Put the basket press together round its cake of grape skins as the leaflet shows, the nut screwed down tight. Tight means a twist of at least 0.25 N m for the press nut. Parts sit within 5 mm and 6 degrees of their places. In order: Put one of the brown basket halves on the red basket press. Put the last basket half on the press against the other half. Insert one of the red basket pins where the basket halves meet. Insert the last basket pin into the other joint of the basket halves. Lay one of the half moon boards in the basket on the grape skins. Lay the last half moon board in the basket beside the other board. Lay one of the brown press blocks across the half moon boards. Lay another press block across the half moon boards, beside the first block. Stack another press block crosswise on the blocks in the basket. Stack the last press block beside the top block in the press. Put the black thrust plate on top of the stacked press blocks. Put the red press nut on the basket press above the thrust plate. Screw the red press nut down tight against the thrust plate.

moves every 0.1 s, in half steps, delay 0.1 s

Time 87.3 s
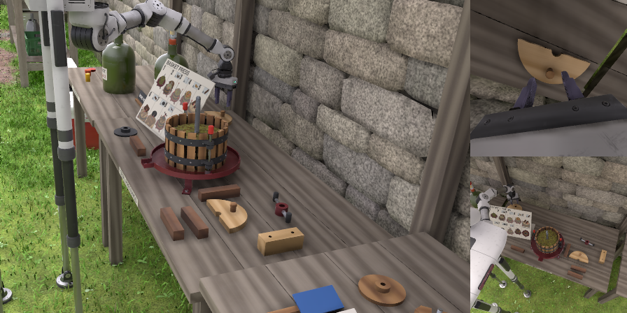C524 R500681811500600500415500553051e422582786

R504522505500502500500
R505546511e509550501
R505560509500502500500
R504556505
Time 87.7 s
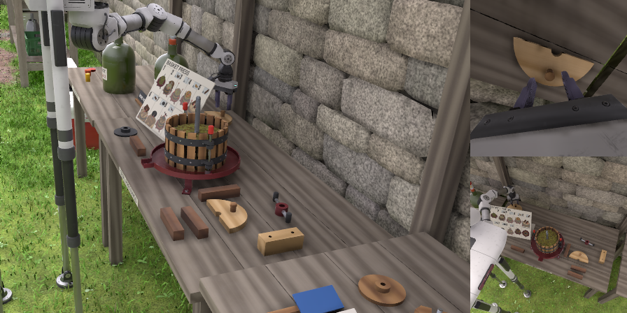C524 R500689812500600500416500554051e423590786

R502540501
R500526500e496534501
R500512500e491524505
R500504500500500500500
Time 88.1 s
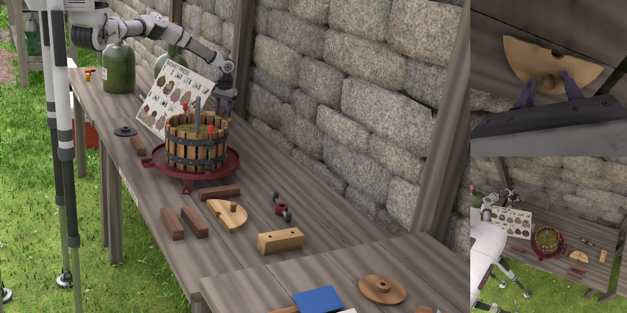C524 R500695812500600500416500554051e423597786

hold
hold
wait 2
R500500500500500500460
R500500500500500500460
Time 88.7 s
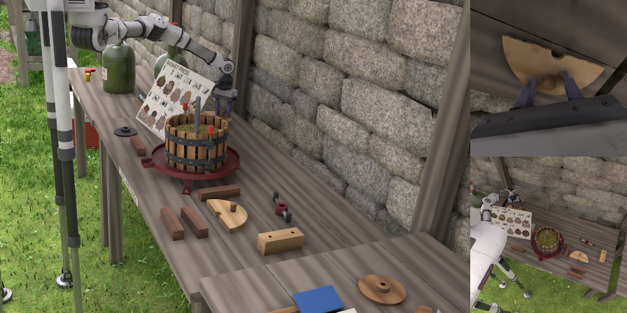C524 R501695812500600500416500554051e424597786

R500500500500500500460
R500500500500500500460
R500500500500500500468
hold
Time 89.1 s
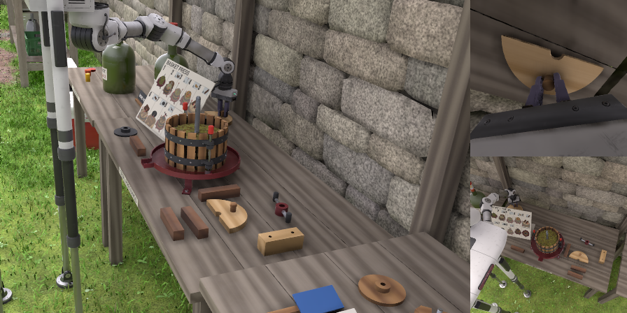C524 R501695812500600500416500554021e424597786

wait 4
R500480500
R499460498
R503440489
R506432473
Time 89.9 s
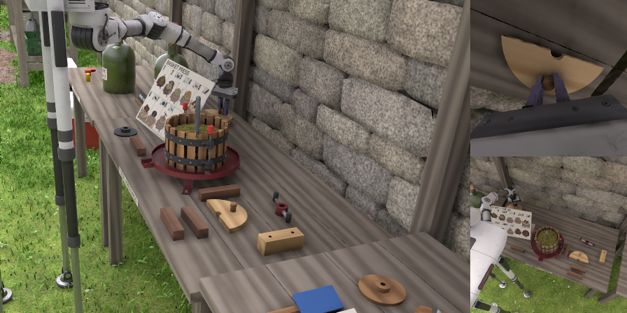C524 R501690812500600500416500554021e422591787

R513432448
R519436427
R524442413498502501500
R524448407
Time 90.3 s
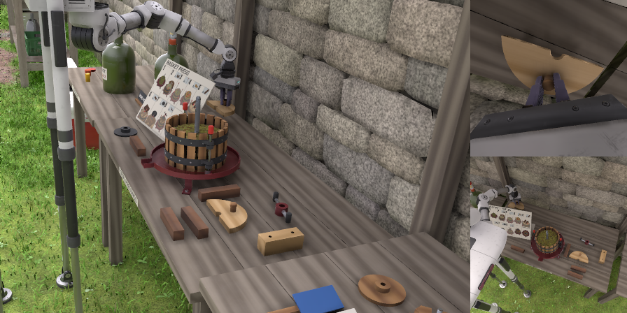C524 R504676800500600500416500554021e422580786

R523456403
R521458404501502502500
R520460402e524462476
R519462400498502501500e523462474
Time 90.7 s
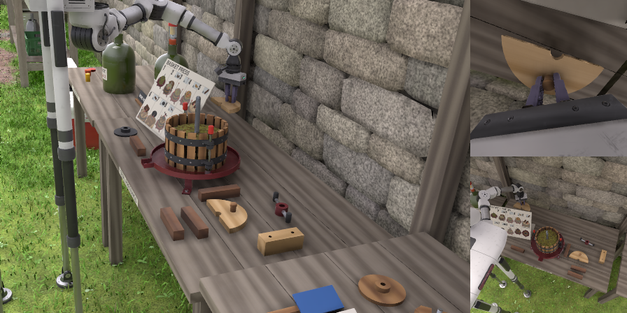C524 R509667779500600500417500555021e426572781

R518464400498502499500e525462471
R514464402e521480479
R513464400500504500500e520494483
R511466398
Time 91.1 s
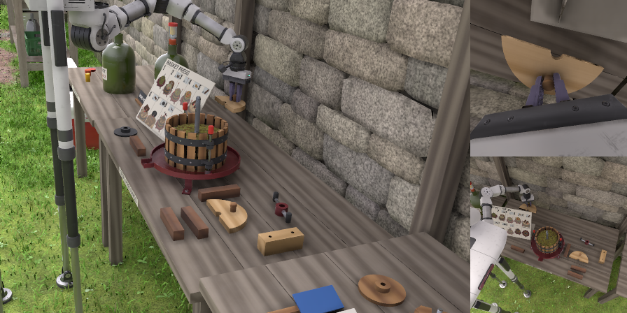C524 R512659758500600499417501556021e431567777

R508466397498502501500
R504466398e523500480
R500466399500502500500e523502480
R496470399e526496475
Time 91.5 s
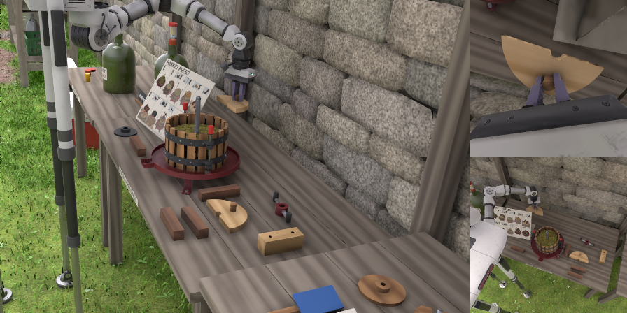C524 R514652736500600498418501558021e436565772

R491470396498502501500e526504477
R487472395498502501500e525504478
R482476399
R477478398e527498471
